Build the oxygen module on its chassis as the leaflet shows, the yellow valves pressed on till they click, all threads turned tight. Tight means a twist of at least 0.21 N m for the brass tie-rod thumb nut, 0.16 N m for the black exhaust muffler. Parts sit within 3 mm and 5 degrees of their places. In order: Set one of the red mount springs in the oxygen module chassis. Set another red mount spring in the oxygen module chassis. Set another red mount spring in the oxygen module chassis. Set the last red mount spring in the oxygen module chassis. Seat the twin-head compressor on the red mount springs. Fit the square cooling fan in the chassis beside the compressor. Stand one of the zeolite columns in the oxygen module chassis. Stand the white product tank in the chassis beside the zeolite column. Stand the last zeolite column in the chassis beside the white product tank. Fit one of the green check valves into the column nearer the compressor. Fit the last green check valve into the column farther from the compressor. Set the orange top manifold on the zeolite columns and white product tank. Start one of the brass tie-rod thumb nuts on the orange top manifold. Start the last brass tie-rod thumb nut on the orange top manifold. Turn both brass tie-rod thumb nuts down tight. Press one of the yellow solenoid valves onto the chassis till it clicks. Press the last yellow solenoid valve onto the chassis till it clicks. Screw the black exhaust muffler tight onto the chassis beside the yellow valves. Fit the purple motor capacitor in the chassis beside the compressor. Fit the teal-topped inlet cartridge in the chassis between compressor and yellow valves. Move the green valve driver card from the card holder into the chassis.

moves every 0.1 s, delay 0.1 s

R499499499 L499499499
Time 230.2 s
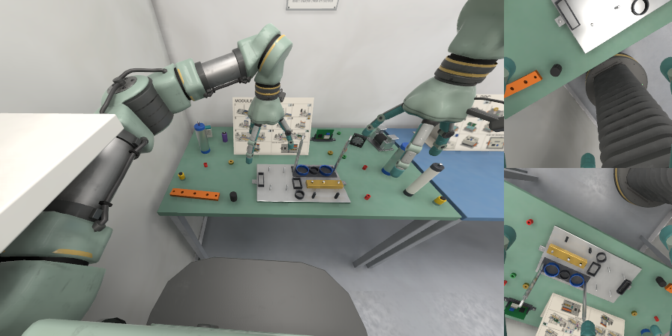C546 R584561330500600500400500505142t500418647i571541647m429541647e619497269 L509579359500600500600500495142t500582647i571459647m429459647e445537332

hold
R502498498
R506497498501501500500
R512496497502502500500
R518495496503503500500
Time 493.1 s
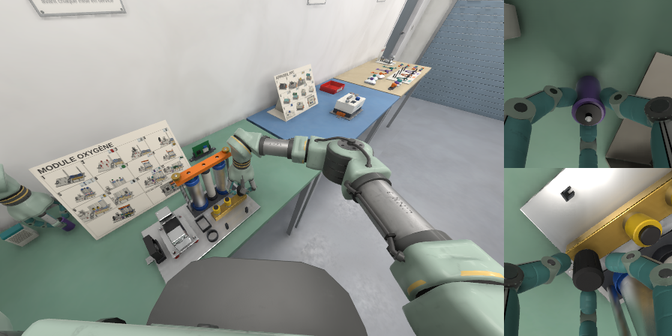C546 R488637360493600504407492536040t500472646i524514646m476514646e556567326 L324644328500600500504500600026t500522647i518490647m481490646e361556273

R501499499504443498500
R501498499505439498500
R501498498505439498500
R501498498505439497500
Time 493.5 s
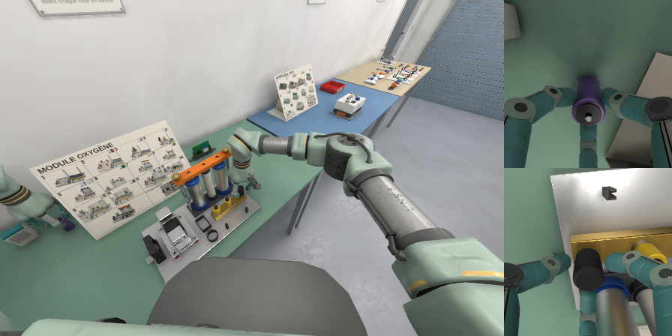C546 R488637360492600504406494466040t500472646i524514646m476514646e556562327 L324644328500600500504500600026t500522647i518490647m481490646e361556273

R501498499505439497500
R501499499505438497500
R501498499504438498500 Lt501488494i486509492m510507495
R501498498504439498500
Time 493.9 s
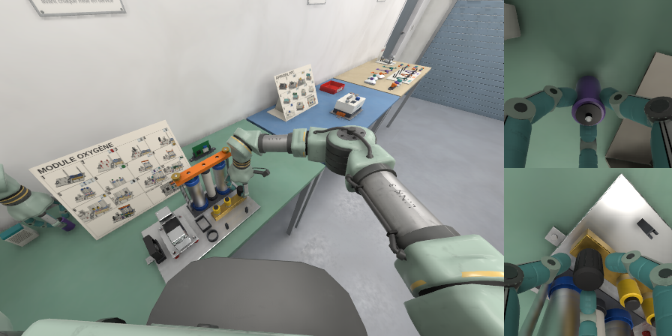C546 R488636360493600504459501409040t500472646i524514646m476514646e554558327 L324644328500600500504500600026t500522647i518490647m481490646e361556273

R502498498505439497500
R502498499505439497500t500504500i497498500m503498500
R501499498505438497500i492495500m504498500
R501498499505439498500t500504500i497498500m504498500
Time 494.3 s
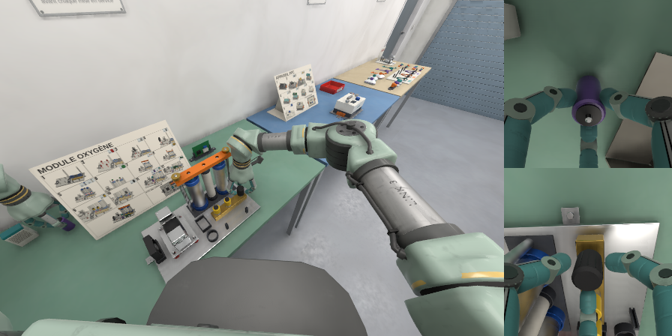C546 R488636360493600504536506407036t500474646i523513646m477513647e553555327 L324644328500600500504500600026t500521646i517489646m481490646e361556273

R501498498505439498500t500504500i496498500m504498500
R501499499504446498500t500504500i497498500m504497500
R501499499501482499500t500502500i499499500m502499500
R501499498498524501500t500505498i494496497m507496497
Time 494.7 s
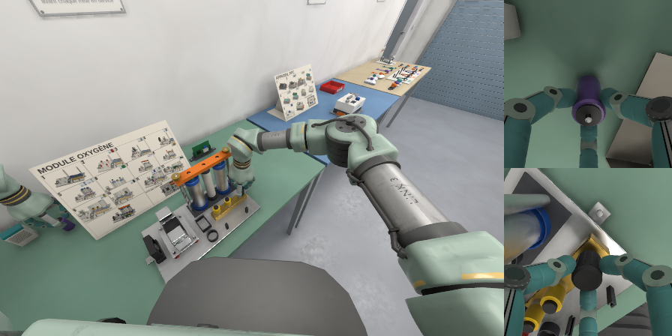C546 R488636360492600504589509455027t500478647i518511647m481511647e553553327 L324644328500600500504500600026t500521646i517489646m481490646e361556273

R501499498496552502500t500510495i487492493m514493493 Lt501488495i487510493m511506495
R501499498496560503500t500514493i482490490m518489490
R501498499496562503500i482491490m516489490e502513499
R501498499496562503500
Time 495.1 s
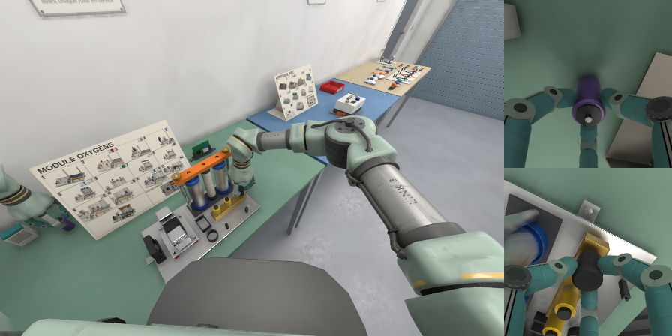C546 R488637360493600504546507411024t500480646i517509646m483511646e554556327 L324644328500600500504500600026t500521646i518489646m481490646e361556272

R501498499495562503500i483492491m516488490
R501498499495561503500t500508497i488495495m510491494
R501498499495561503500
R501498499496562503500
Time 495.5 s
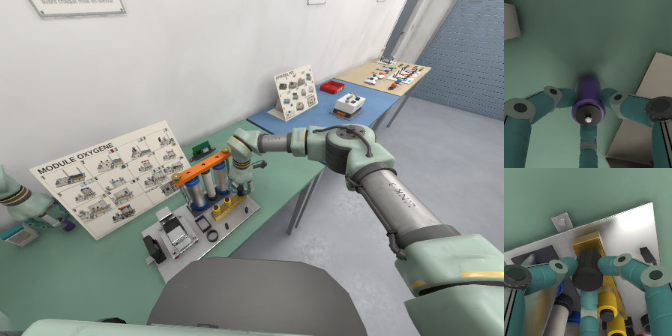C546 R488637360493600504468502405024t500480646i517510646m482511646e555560327 L324644328500600500504500600026t500521646i518489646m481490646e361556273

R501498499496562503500
R501498499496561503500
R501498499495561503500t500509496i486493493m513489492
R501498499495562503500t500507497i488495495m511491494
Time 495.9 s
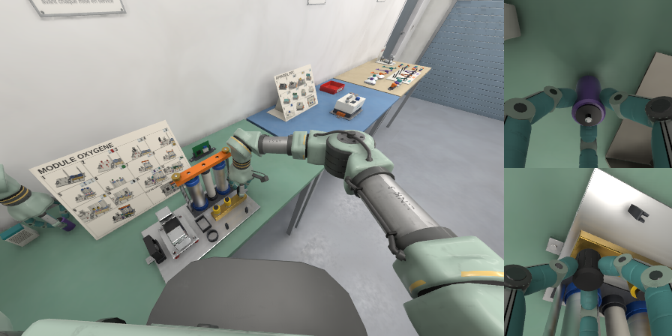C546 R488637360493600504410496456024t500480645i517510646m482512646e555564327 L324644328500600500504500600026t500521646i518489646m481490646e361556273

R501498499496562503500t500502499i496498498m504497498
R501498499496558503500t500499500i501500500m499500500
R501498499498539503500t500498501i502501500m498501500
R501499499499519502500t500497501i502502500m497501500 Lt501488495i487511493m512505495
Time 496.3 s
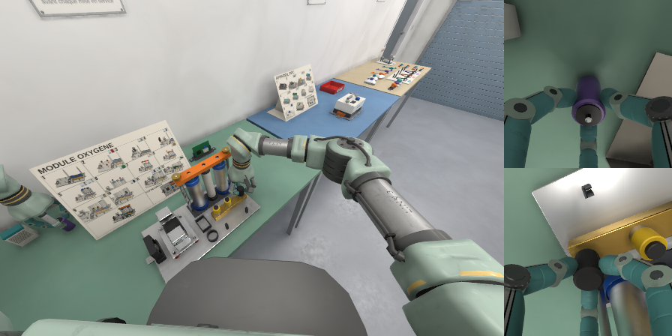C546 R488637360493600504405492531027t500479645i520510646m482512647e556568326 L324644328500600500504500600026t500521646i518489646m481490646e361556273

Rt500496500i502503499m496502500
Rt500496500
Ri502502500m497501500
R501499498500496500500i502501501
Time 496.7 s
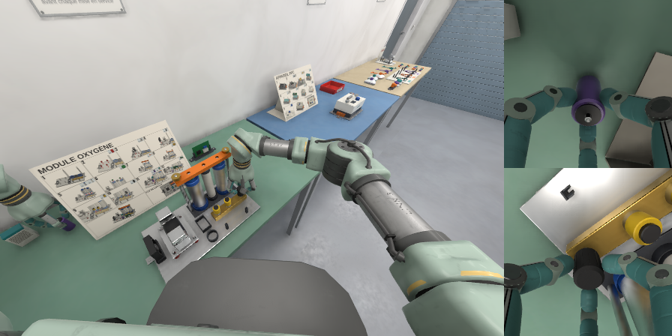C546 R488637360492600504409491539035t500475646i522513646m478514647e556568326 L324644328500600500504500600026t500521646i518490647m482489646e361556273

R501499498502477499500t500498501i502501501
R502498498503457498500m499500500
R501498499504443497500
R501498499505439497500
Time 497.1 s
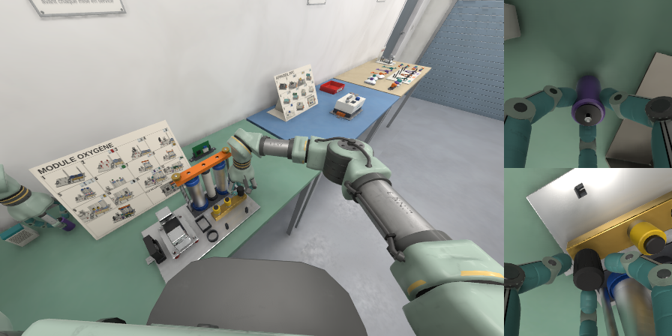C546 R488637360493600504400492505039t500473647i523514647m476514647e556565326 L324644328500600500504500600026t500521646i518490647m482489646e361556273

R501498499505439498500
R501498498505439498500
R501498498504439497500
R501498498505438497500
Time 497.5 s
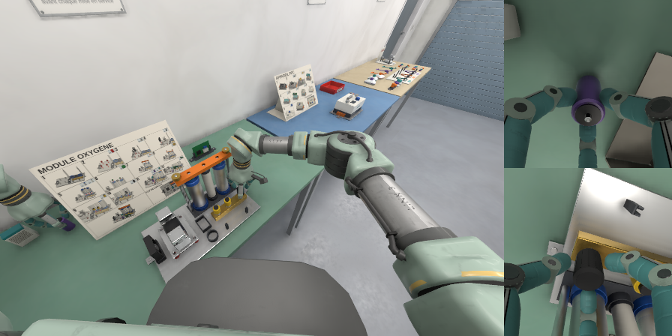C546 R488637360492600504426497432039t500473647i524514647m476514647e555561327 L324644328500600500504500600026t500521646i518490647m482489646e361556273

R501499499505438497500
R501499499505439498500
R501499498504439498500
R501498499504439498500t500505500i496498500m504497500 Lt501488495m511507495
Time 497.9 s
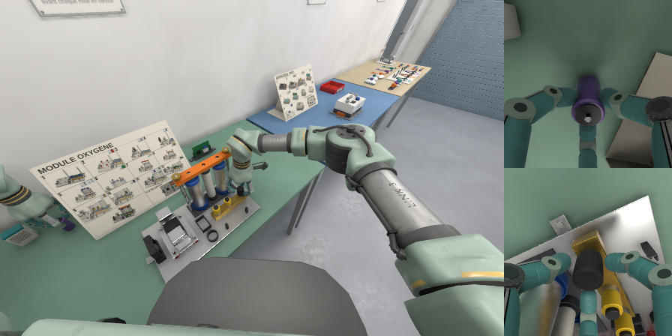C546 R488637360493600504497504400039t500473647i524514647m476514647e554558327 L324644328500600500504500600026t500521646i518490647m482489646e361556273

R502498499505438497500t500506500i496497500
R501498499505438497500t500506500i496497500m504497500
R501498498505439497500t500505500i496497500m505497500
R501498498504446498500t500502499i498499499m502499499
